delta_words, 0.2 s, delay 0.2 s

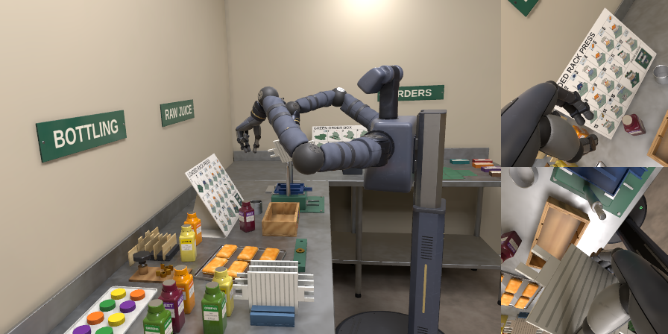R 153 293 1659, -26 34 -90, 33 91 25, 96, tips 15 -18 120, 22 112 120, 4 102 126, -12 108 120, -28 106 101. L -9 246 1467, 0 100 0, 75 0 -66, 20, tips 15 -29 124, 24 -64 125, 6 -65 125, -10 -40 66, -22 -39 60. Base. Camera 1414, -1 21 98, 100 5 0

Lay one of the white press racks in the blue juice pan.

R away 5 tipaway 8 ccw 14 close 1t497509502i500493503m500492501r500497501l499500500 L right 0 tipaway 0 open 1t500501500i501500500m500500500r500500500l501500499 B500500500
